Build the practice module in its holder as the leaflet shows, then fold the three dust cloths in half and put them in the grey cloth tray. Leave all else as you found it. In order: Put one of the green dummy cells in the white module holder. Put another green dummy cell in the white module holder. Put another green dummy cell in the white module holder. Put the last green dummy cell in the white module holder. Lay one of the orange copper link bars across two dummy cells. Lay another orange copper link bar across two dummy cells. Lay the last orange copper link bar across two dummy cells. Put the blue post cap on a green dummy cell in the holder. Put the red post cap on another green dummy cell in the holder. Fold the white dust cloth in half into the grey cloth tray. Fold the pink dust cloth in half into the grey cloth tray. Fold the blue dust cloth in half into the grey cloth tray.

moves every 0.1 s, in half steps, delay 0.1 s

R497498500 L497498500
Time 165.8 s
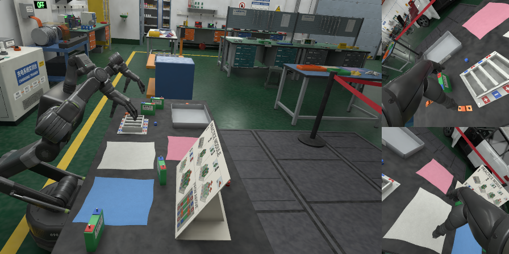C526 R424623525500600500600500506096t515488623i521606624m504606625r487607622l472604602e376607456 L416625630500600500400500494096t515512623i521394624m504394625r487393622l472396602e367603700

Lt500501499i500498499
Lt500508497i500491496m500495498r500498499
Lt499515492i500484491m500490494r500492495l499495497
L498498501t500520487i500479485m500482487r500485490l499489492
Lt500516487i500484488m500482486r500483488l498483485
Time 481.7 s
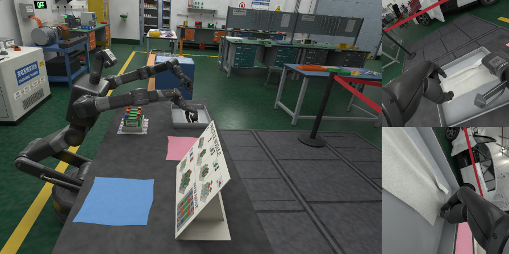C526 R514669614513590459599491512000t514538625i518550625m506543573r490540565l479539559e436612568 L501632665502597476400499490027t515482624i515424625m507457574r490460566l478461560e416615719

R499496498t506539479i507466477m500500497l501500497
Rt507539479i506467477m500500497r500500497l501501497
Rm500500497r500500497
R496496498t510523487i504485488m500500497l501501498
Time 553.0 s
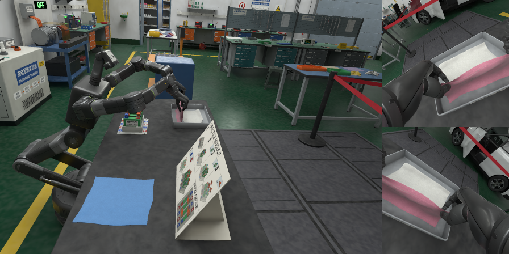C526 R496648620499600509599500510000t515537624i517552623m507545562r490543556l478542551e434610543 L491648669502597477401500490000t516461623i517447623m507455563r490457556l478458551e403601728

R527508502 L527506502500500500500
R527506502500500503500 L527506502e520502480
R527506502 L527506502501500502500e521506479
R527508502 L526506500501500502500e520508480
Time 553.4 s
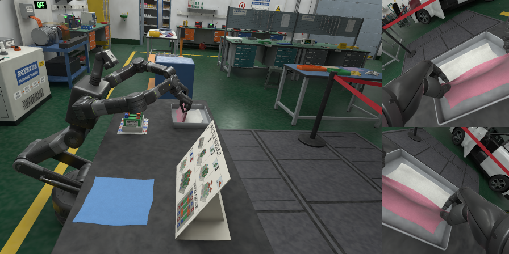C526 R502650621498600508599501511000t515537624i517552623m507545562r490543556l478542551e435612546 L497650670502597477401499490000t516461623i517447623m507455563r490457556l478458551e406603726

R526514500 L525514503e525516480
R524512502500500500500 L526512500498500501500
R521510501500500500500 L522512503
R521516501500500503500 L521516501500500503500
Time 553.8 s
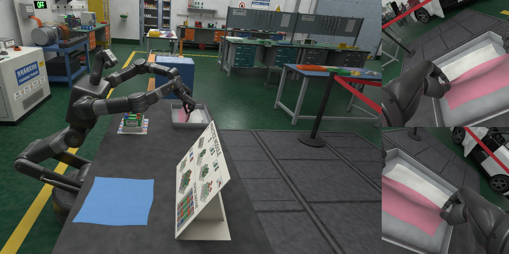C526 R507652622497600508599502511000t515537624i517552623m507545562r490543556l478542551e436613550 L502652670500597477401498490000t516461623i517447623m507455563r490457556l478458551e410604722

R524518502 L524518502
R522516503501500502500 L523516500
R520518500500500503500 L520518503500500503500
R518518501500500503500 L518518501
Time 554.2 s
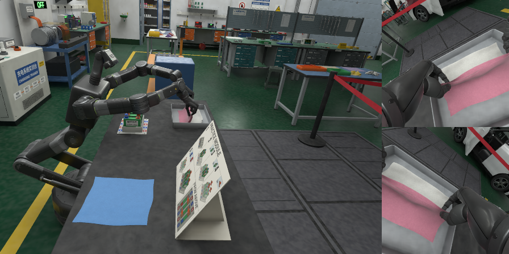C526 R512656622495600508599504511000t515537624i517552623m507545562r490543556l478542551e438616554 L507656671499597477401496490000t516461623i517447623m507455563r490457556l478458551e413607719

R518520501500500503500 L518520501501500504500
R518520501501500504500 L518520501501500504500
R518520501499500506500 L518520501499500506500
R518520501499500506500 L518520501
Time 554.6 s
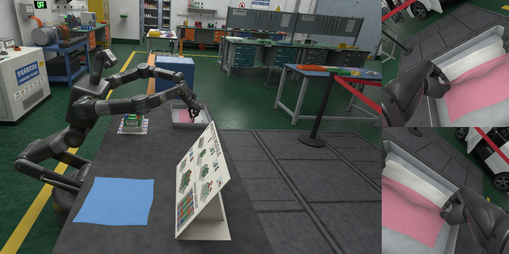C526 R515660622492599508599507511000t515537624i517552623m507545562r490543556l478542551e439618558 L510660671495597477401493490000t516461623i517447623m507455563r490457556l478458551e416611716

R517520502 L518520501498500504500
R516518501500500503500 L517518502500500503500
R513516500500500503500 L513516500501502504500
R512512499500500503500 L512512499
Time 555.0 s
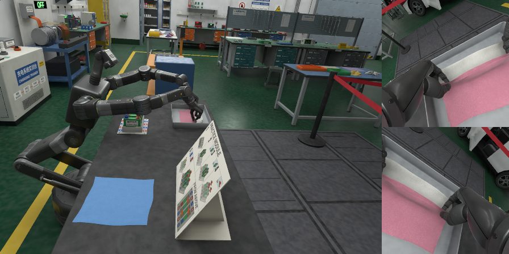C526 R519664623489599508599510511000t515537624i517552623m507545562r490543556l478542551e440621564 L514664671493597476401490491000t516461623i517447623m507455563r490457556l478458551e420615712

R508510501500500503500 L510510500500500503500
R507508500 L506506501
L503504500
R499502498
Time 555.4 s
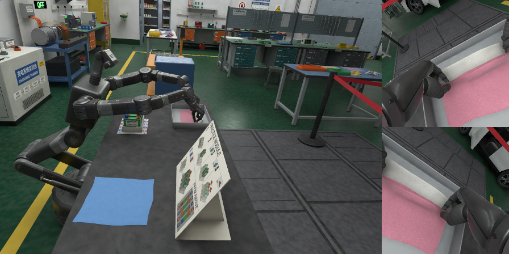C526 R521667623487599507599512511000t515537624i517552623m507545562r490543556l478542551e440623568 L516667672491597476401488491000t516461623i517447623m507455563r490457556l478458551e422617709

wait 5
R498498497
hold
hold
hold
Rt505532484i506474485m500500501r500500501l500500501 Lt503472487i504523488
R499498498t503519493i503487494m500500504r500499502 L500496500t502476489i503520490
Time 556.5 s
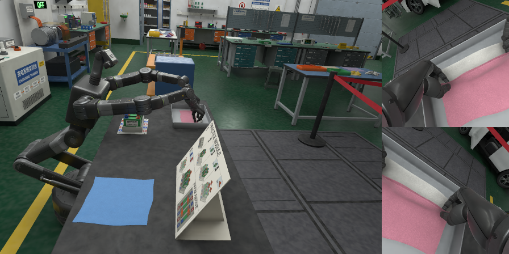C526 R521667623488599507599512511000t515538624i517552623m507545562r490543556l478542551e440623569 L516667672491597476401488491000t516461623i517447623m507455563r490457556l478458551e422617709

R499496498t501503499i500502501m499499509r500498506l500499504 Lt502482493i502514494m500500502r500501502l500501501
R500496500t500496501i498508502m499499507r500498509l501498505 L500496500t500495498i500502499m500503504r500502507l501502505
Rt499492501i495512502m500500506 L499496498t499507501i498492502m500501509r500502506
R498494501t499493501i497508501m500500502l500500502 L499494498502500499500l501502506
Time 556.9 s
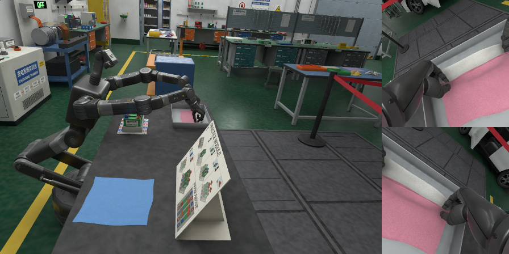C526 R522667623487599507599512511000t515537624i517557625m506544571r490540563l478540556e440623569 L517667672491597476401488491000t515461623i517445624m507457566r490459560l478460554e422617709

R500494500502500499500t500493500i499507500m500500502l500500502 L499494498t499512501i498488501m499499506r500502503l500501504
Rm500500502r500500501 L500494500t500507500i499494500r500501503
Ri500502500 Lr500500502
R496496498i500501500l500500501 L499496498t501501500i500499500r500499502
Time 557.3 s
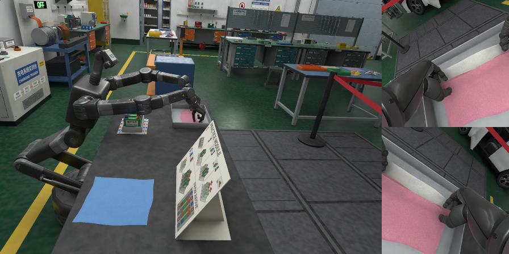C526 R523666623488599508599511511011t515528624i515565625m506544574r490540566l478540558e440623570 L517666672491597477401489491011t515472624i515435625m506457574r490461564l478461559e422617708

R497488500500498497500m500499500 L499490498500500497500
R499480498t500499500i500501500 L499480498t500501500i500499500
R499474498499500496500l501499501 L500474500499500496500t500501500
R499474498t500498500i500502500 L500472500499500496500i500498500
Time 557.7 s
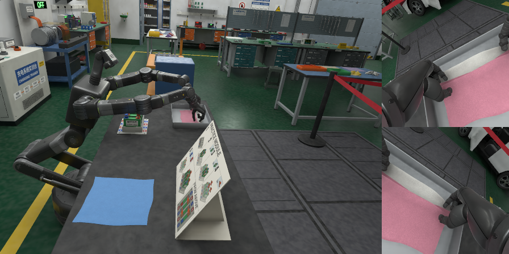C526 R523664623489599508599510511012t515528624i515566625m506543574r490540566l478540559e440623570 L518664672492597477401490491012t515473624i515435625m506457574r490460566l478461559e422617708

R500474500502500496500t500499500 L500474500e501486492
R500474500502500496500t500499500 L500474500502500496500t500501500e501486492
R496474498 L498472497
R492470496500500497500t500498500i499502500e497482500 L493470498500500497500t500502500i500498500
